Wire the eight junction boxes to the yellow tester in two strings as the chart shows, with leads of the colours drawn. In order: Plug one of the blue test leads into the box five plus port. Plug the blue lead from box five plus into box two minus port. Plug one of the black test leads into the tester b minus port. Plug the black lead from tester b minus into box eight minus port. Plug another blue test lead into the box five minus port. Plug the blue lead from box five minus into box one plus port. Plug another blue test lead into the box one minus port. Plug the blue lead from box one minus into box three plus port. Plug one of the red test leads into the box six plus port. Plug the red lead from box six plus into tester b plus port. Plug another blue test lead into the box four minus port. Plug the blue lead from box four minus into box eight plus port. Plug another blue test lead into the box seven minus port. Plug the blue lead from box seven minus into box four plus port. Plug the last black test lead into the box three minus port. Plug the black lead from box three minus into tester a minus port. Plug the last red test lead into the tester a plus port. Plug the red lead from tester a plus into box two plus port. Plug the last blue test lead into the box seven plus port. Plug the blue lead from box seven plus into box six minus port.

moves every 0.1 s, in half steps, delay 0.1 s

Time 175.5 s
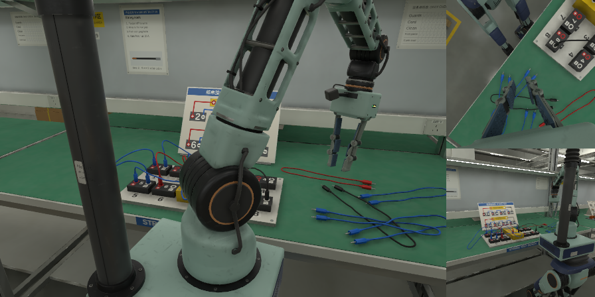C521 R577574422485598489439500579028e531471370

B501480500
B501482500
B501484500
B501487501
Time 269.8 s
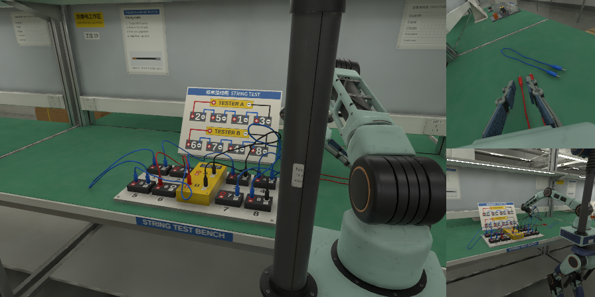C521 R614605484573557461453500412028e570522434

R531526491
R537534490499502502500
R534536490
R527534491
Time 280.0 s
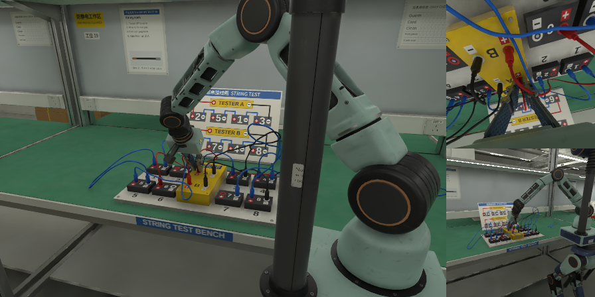C521 R477602475516582555404500528012e521489394

hold
hold
R499496497500500500505
R497472487
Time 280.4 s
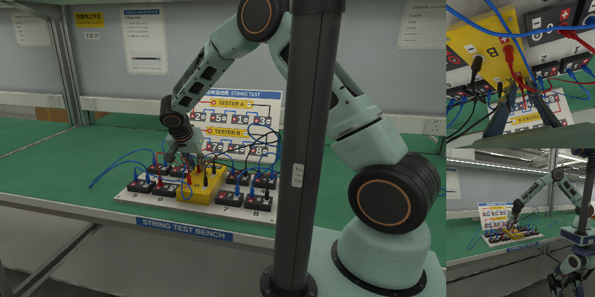C521 R477602475516582555404500528025e521489394

R496444478500498500500
R497410471496494500500
R505392473488486501500
R530404493476470503500
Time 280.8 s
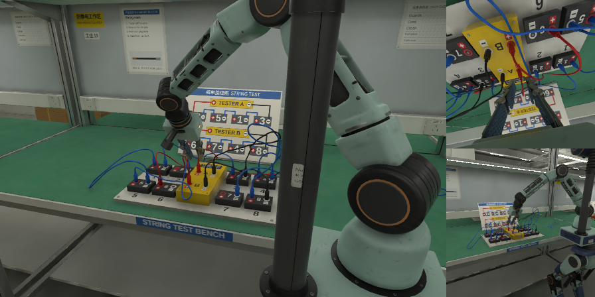C521 R477587470513583554403500524028e526483389

R555430515462454503500
R571458532458448499500
R573478537459446497500
R573490537458446494500
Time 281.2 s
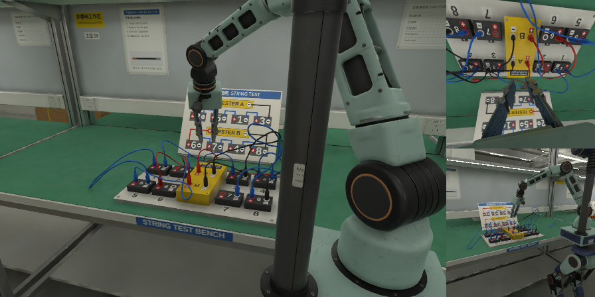C521 R490573474497596529401501486028e549476393

R577494539458446490500
R575498538461446484500
R573500537463446481500
R572504535464446477500
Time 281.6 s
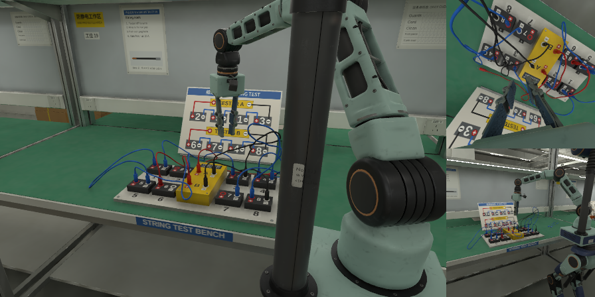C521 R504571481499600502413500452028e554484406

R574508531467446472500
R574516522469448468500
R571524514473448466500
R564540515476446463500
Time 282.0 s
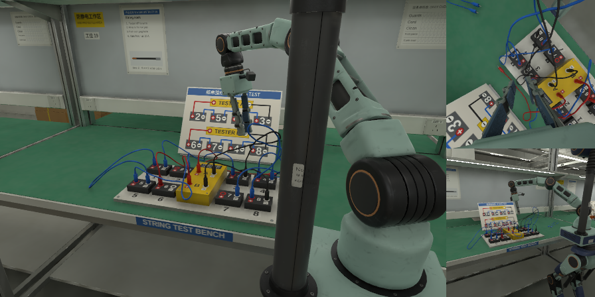C521 R520573487522596482438499421028e549502422

R550554517482444461500
R535572520485446459500
R522582523490450459500
R516586526495464470500
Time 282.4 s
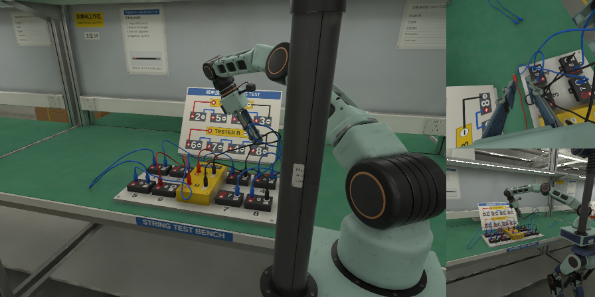C521 R529586490554583485474499403028e540515427

R514582525498480486500
R516564517501492494500
R512544506
R507522499
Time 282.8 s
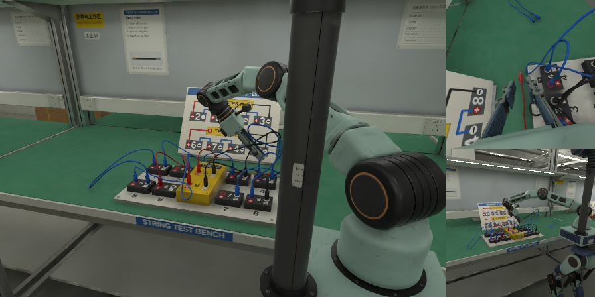C521 R533601495564576492487500401028e534525429

R504508500
hold
hold
R500500500
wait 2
R513518500500504500492
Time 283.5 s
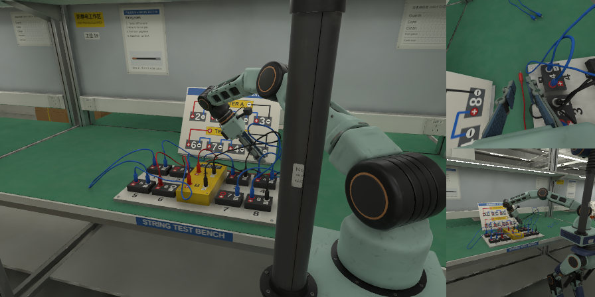C521 R533603495564576492487500401028e535525429

R528534503500510500500
R534544504500512500500
R533546501499512502500
R525540499500508500500e522524514
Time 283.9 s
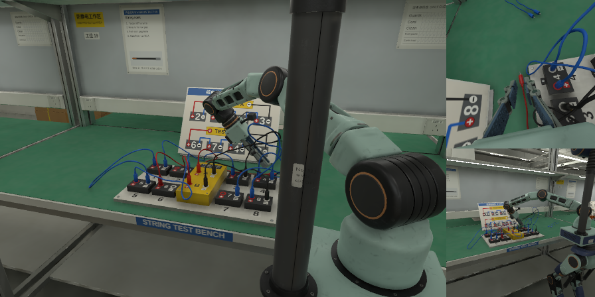C521 R538609495563576488482500402020e537529431

R519536498e515516510
R513528497500500500500
R508520497
hold
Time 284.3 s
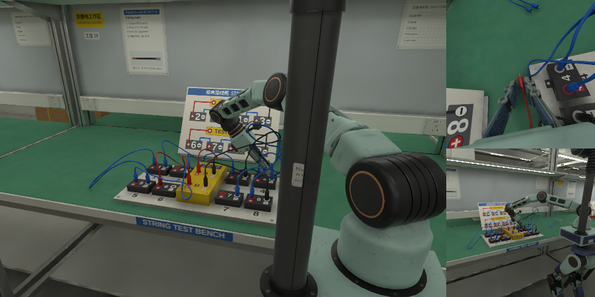C521 R543617495563576486478500402020e540532433

R503508499500500500490
R503508499500500500480
hold
R503508504
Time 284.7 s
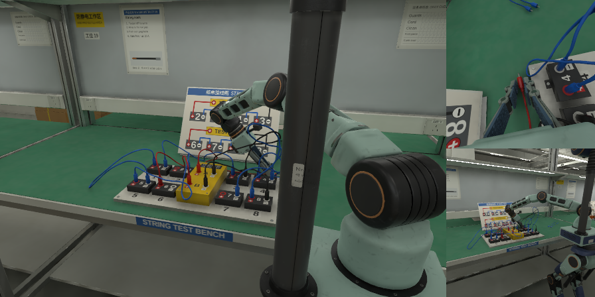C521 R543617494563576485478500403013e540532433

hold
hold
R503484504
R501458503
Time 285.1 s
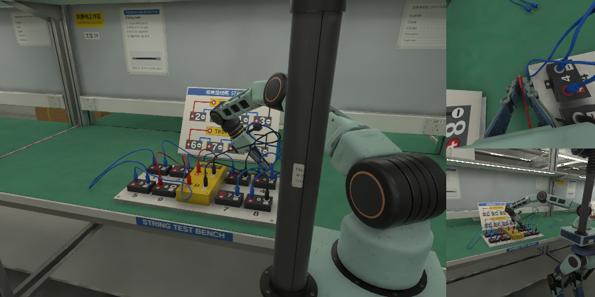C521 R543617494563576485478500403012e540532433

R493426501501506507500
R485408499503514513500
R485404499507524522500
R484406496510532530500
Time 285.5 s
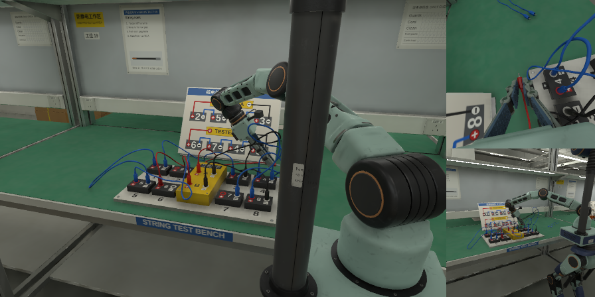C521 R541604495558580484474500404012e542524432

R481412497512536533500
R477414502517538533500
R470418507519538532500
R461424509520538531500
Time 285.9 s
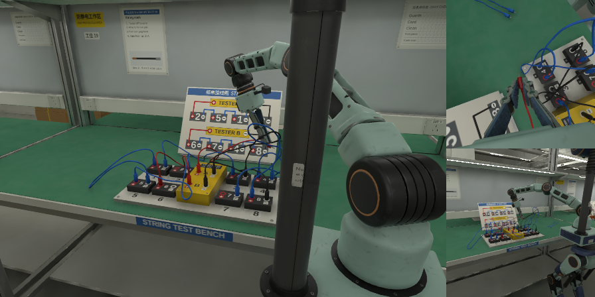C521 R536582495530594482446501416012e553509427

R449438512521538529500
R436448515526538529500
R426466514527538525500
R417478509530538524500e515446458
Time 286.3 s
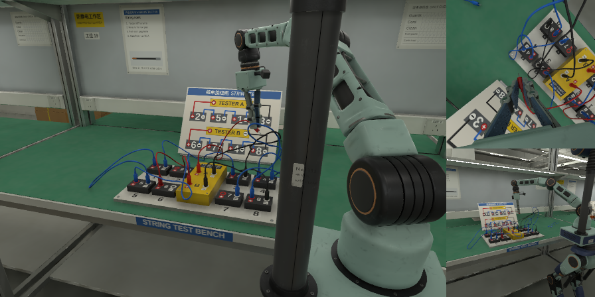C521 R526570497508599491427500432012e556501423

R411490506532538521500e508444450
R411492502535538520500e499442445
R407496497536538518500
R408502496535538516500
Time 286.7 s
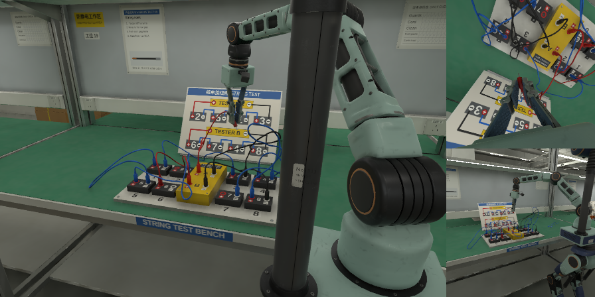C521 R507566499494599515410501456012e557489413

R407506497537538512500
R405506496538538508500
R407510493538536504500
R406514490539536502500
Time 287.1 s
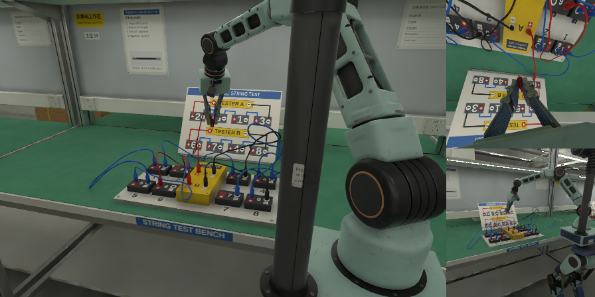C521 R487567498494590542401500485012e546483402

R408524487538536499500
R410532483538536497500
R419546483534532495500
R429562484530528495500
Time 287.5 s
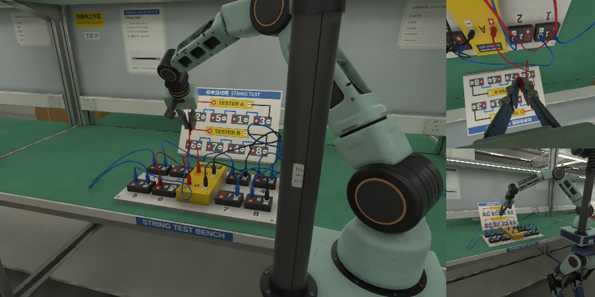C521 R466574494511574567401500516012e517492394

R449580490521518495500
R466590492513508497500
R484582496
R494570499
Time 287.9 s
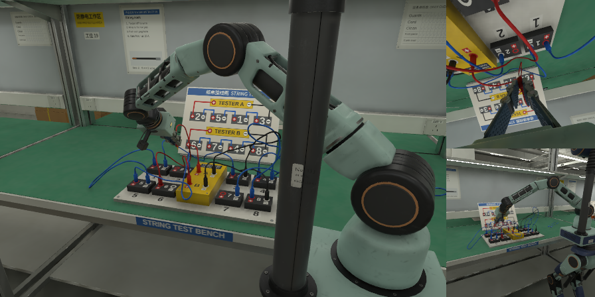C521 R456589492522564574404500528012e504504393

R498552499
R500534500
R500516500
R500508500
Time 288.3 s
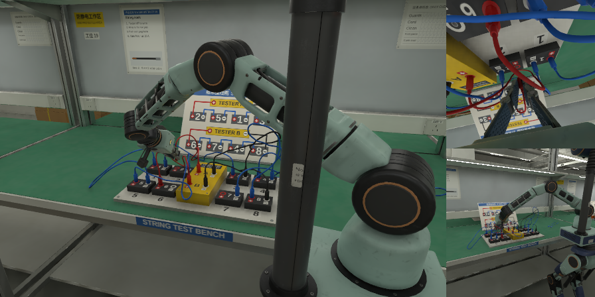C521 R455601492521564574404500527012e500511394

hold
hold
hold
R501506498
R501512498
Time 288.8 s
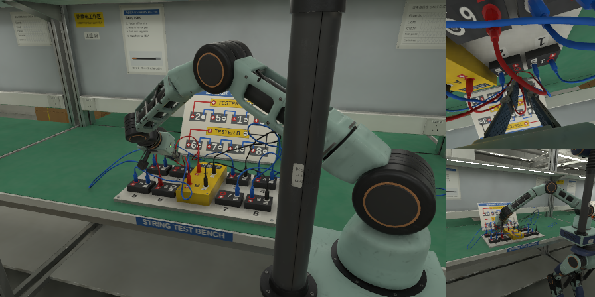C521 R455602492521564574404500527012e500511394

R499514497
R499512497
R500512500
R500510500499500502500
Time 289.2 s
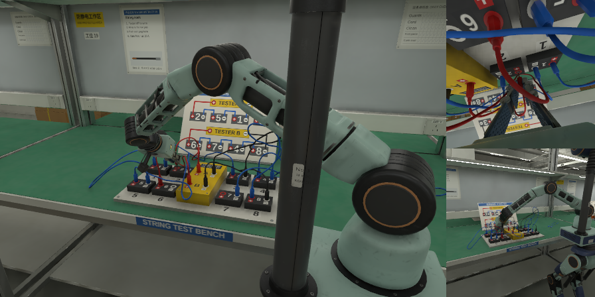C521 R455604491521564574404500528012e500512394

R500506500
R500504500
hold
hold
R500506500
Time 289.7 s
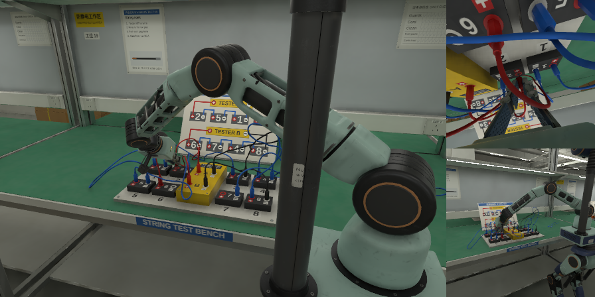C521 R455605491521564574404499528012e499513394

R500508500
hold
hold
hold
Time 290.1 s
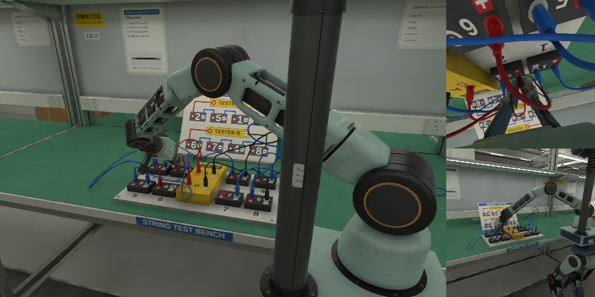C521 R455605491521564574404499528012e499513394

hold
R500508500
R500510500
R500510500
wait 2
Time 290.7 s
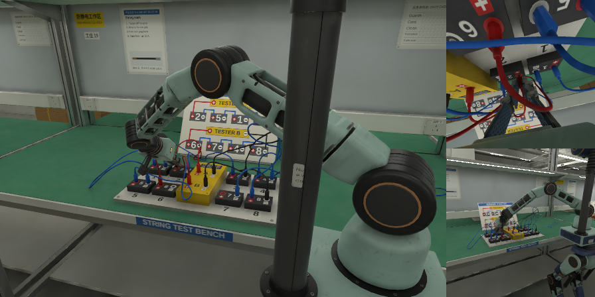C521 R455606491521564574404499528012e499513394

R500512500
R500518500
R500526500
R500532500
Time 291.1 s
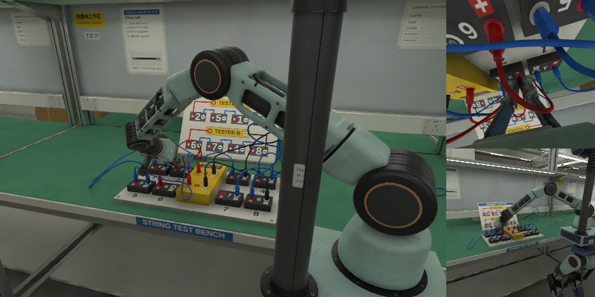C521 R455607491521563575404499528012e499514394

R500532500
R500524500
hold
hold
R500510500
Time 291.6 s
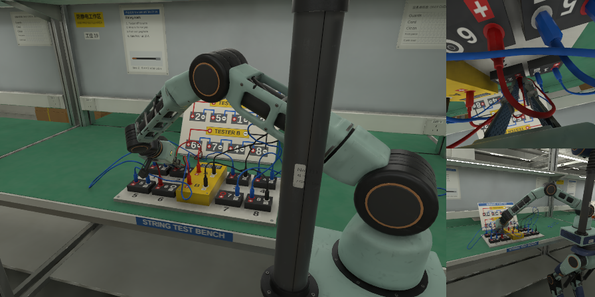C521 R455608491521563575404499528012e498515394

R500498500
R500496500
R500496500
hold
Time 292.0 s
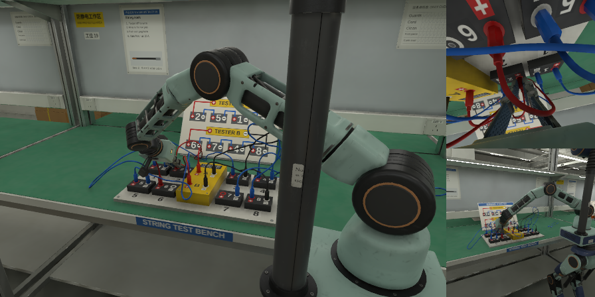C521 R455608492521564574404499527012e499514394

hold
R500496500500500500511
hold
hold
hold
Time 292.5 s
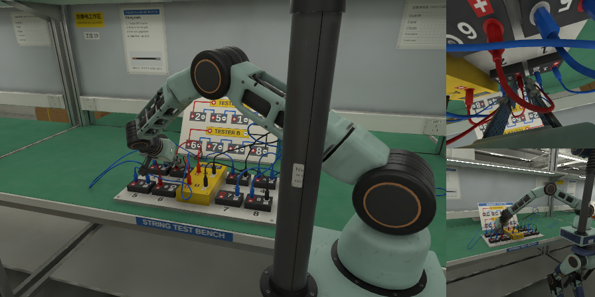C521 R455607492521564574404499527023e499514394

R498488490501500498505
R493464474
R492432462e517452480
R498404461499502502500
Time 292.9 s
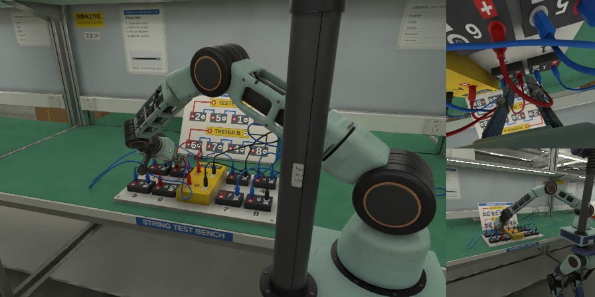C521 R455604489521564574404500527028e499511392

R516390472495504502500
R537386490489508503500
R567398510482512504500
R592420518476516508500
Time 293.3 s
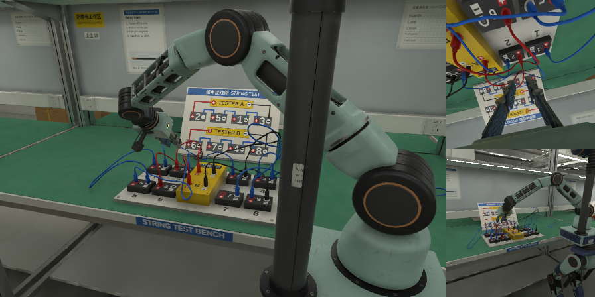C521 R458581483521567571404499530028e508496388

R611434521472520510500
R615446521469520511500
R620456516469520513500
R624466507468522515500
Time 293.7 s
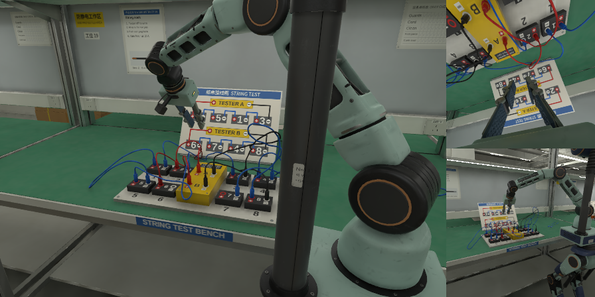C521 R479566487524581554409499542028e525485392

R625474497469522518500
R624482485470520519500
R625490476470520519500
R625494472470522519500
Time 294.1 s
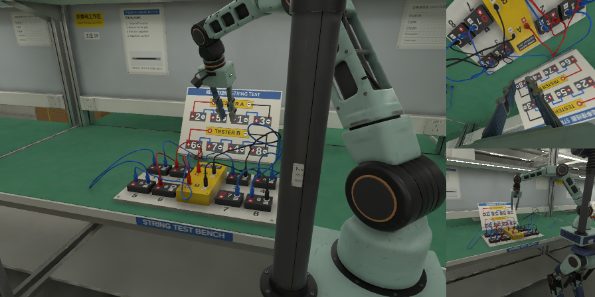C521 R506560486519593530417499555028e543478394

R623498471472522519500
R626500468473522522500
R626502468475522523500
R626504468475520523500
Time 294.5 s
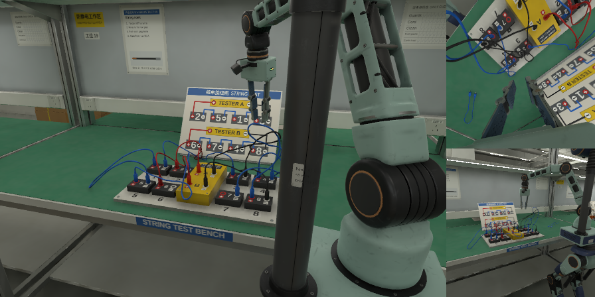C521 R533559480506599508426499568028e557474392

R620510467475520523500
R619514464477520524500
R620518463477520527500
R620520463479520528500
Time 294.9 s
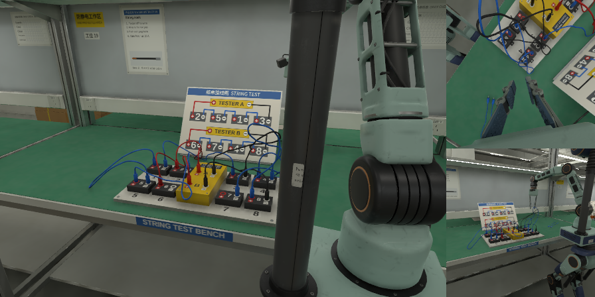C521 R560561473488599491438499578028e569474392

R619520464480520526500
R618522464482520527500
R617522461484520528500
R618522462484520528500
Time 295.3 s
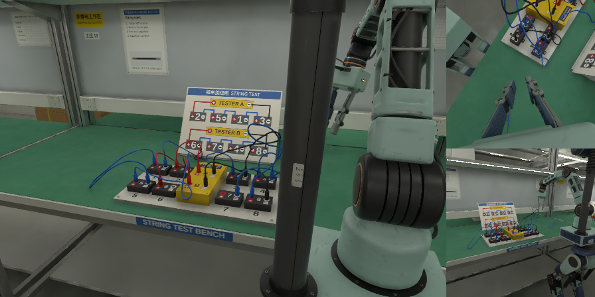C521 R586565465465592481451499587028e584478397

R618524462485518530500
R618530462486518531500
R609542463488518528500
R600560466489518526500
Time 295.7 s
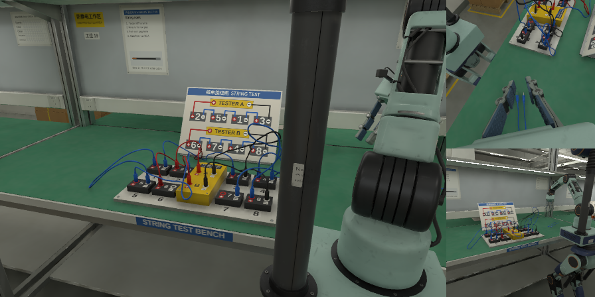C521 R612570457442579478464499593028e603490403

R581582474493514523500
R560604479495510518500
R535610484497508510500
R514598489498504504500
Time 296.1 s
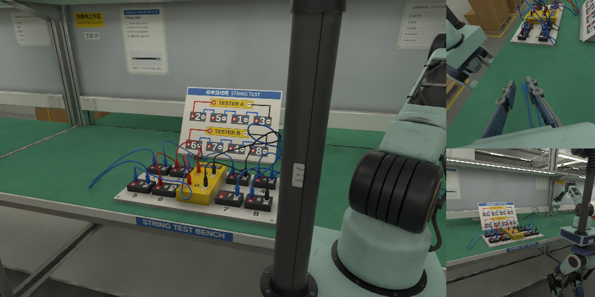C521 R630587450427565481474500597028e622510406

R500576491
R491552495
R487528498
R492512498
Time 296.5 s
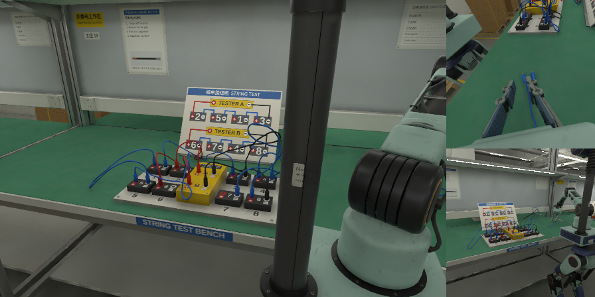C521 R631604448425563482476500597028e626519408

R498504499
hold
hold
hold
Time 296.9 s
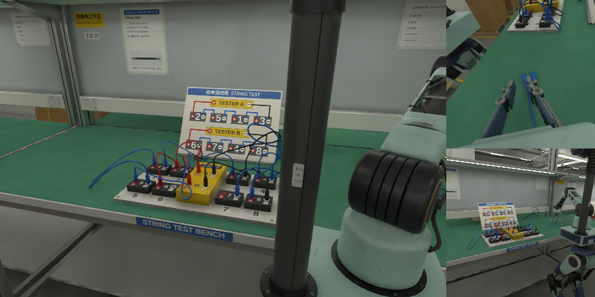C521 R630606448425564482476500597028e626518408

R482512500500500500494
R466526501
R459534501
R462538499
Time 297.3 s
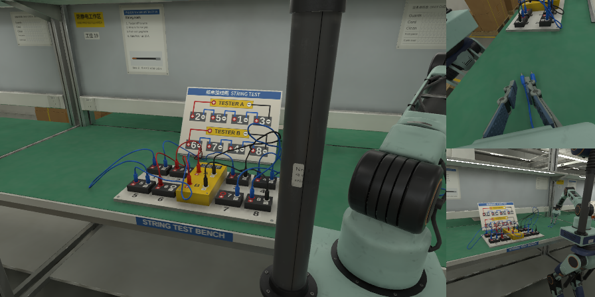C521 R625609448425564482476500597022e625517409

R471536496500502500500
R481532497
R487526498
R492520498
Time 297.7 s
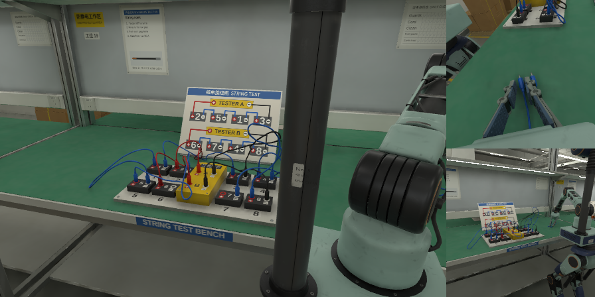C521 R620617448425564482477500597022e623518410

R494516499501500498490
R494516499500500500490
R494516499500500500490
R493516501500500500490
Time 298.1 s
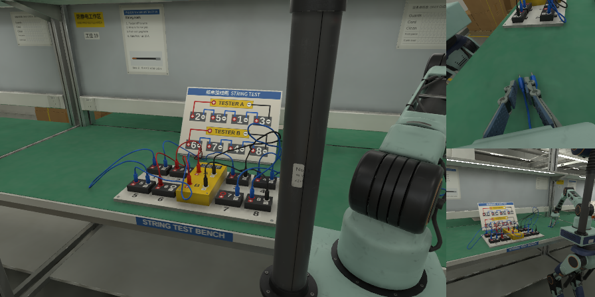C521 R620617447425564482477500597014e623518411

R495514502501500498493
R495514502501500498493
R495514502501500498494
R495514502500500500494
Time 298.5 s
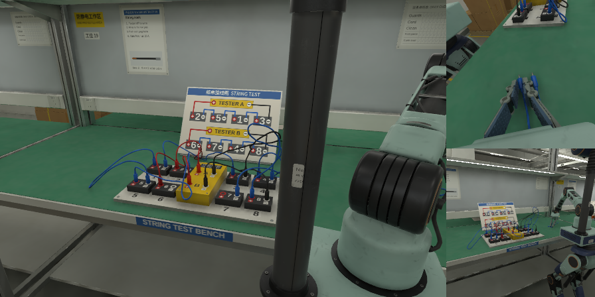C521 R620617447425564482477500597012e623518411

hold
hold
hold
hold
Re514502487
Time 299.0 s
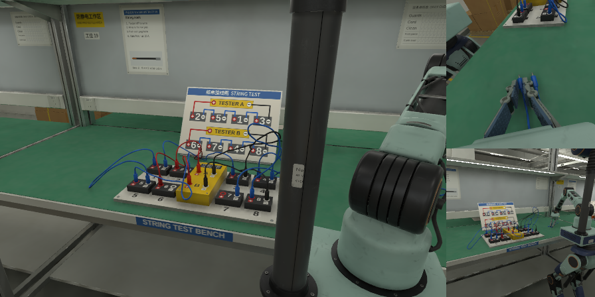C521 R620617447425564482477500597012e623518411

Re531504471
R495516502e539508464
Re541510460
Re542514458
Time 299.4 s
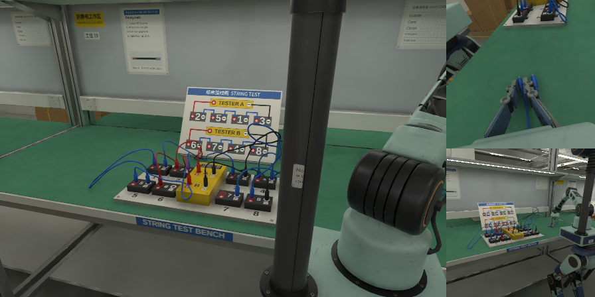C521 R620617447425564481476501597012e628519406

Re542520458
Re539524459
Re540528457
R495516502e541534456
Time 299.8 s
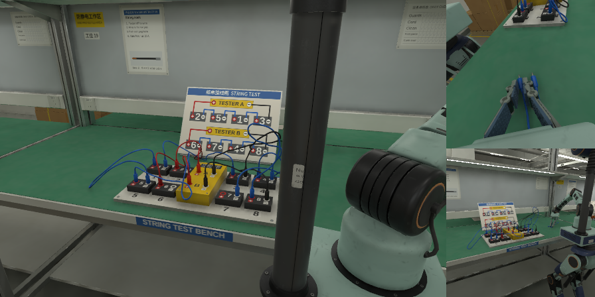C521 R620617447425564481476501597012e639523395

Re536536460
Re533540461
Re533546461
Re532550460
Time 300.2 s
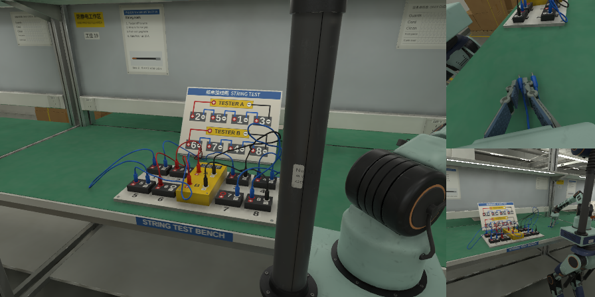C521 R620617447425564481476501597012e644529389

Re528552463
Re525558464
R494516504e522562466
Re519568472
